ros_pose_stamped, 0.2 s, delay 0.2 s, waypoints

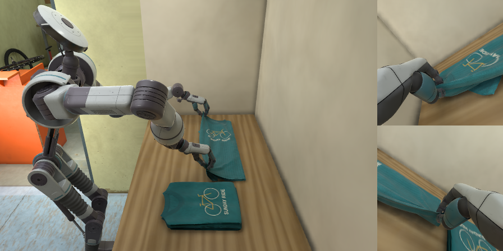R 717 -176 84, 29 -4 -95, 94 -14 30, 0, tips 22 52 151, 28 71 154, 6 68 153. L 808 428 78, 29 -5 -96, -95 13 -30, 0, tips 25 -50 152, 33 -71 155, 6 -70 154. Base. Camera 472 -1373 994, 11 87 -48, 99 -13 -1
right_pose: {position: {x: 0.7173, y: -0.1757, z: 0.0844}, orientation: {x: 0.747, y: 0.648, z: 0.099, w: 0.114}}
right_gripper: {position: 0.0000}
right_thumb: {thumb_x: 0.0216, thumb_y: 0.0523, thumb_z: 0.1508}
right_index: {index_x: 0.0282, index_y: 0.0714, index_z: 0.1540}
right_middle: {middle_x: 0.0059, middle_y: 0.0677, middle_z: 0.1532}
left_pose: {position: {x: 0.8084, y: 0.4278, z: 0.0780}, orientation: {x: -0.650, y: 0.745, z: -0.115, w: 0.096}}
left_gripper: {position: 0.0000}
left_thumb: {thumb_x: 0.0250, thumb_y: -0.0505, thumb_z: 0.1519}
left_index: {index_x: 0.0327, index_y: -0.0707, index_z: 0.1547}
left_middle: {middle_x: 0.0063, middle_y: -0.0699, middle_z: 0.1542}
base: {forward: 0.0000, left: 0.0000, turn_left: 0.000}

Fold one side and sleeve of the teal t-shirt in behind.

right_pose: {position: {x: 0.7165, y: -0.1768, z: 0.0838}, orientation: {x: 0.747, y: 0.648, z: 0.094, w: 0.114}}
right_thumb: {thumb_x: 0.0244, thumb_y: 0.0744, thumb_z: 0.1412}
right_index: {index_x: 0.0289, index_y: 0.0526, index_z: 0.1464}
right_middle: {middle_x: 0.0064, middle_y: 0.0611, middle_z: 0.1501}
left_pose: {position: {x: 0.8044, y: 0.4272, z: 0.0769}, orientation: {x: -0.649, y: 0.745, z: -0.118, w: 0.102}}
left_gripper: {position: 0.0001}
left_thumb: {thumb_x: 0.0252, thumb_y: -0.0750, thumb_z: 0.1415}
left_index: {index_x: 0.0295, index_y: -0.0499, index_z: 0.1458}
left_middle: {middle_x: 0.0065, middle_y: -0.0609, middle_z: 0.1496}
base: {forward: -0.0009, left: 0.0001, turn_left: 0.000}
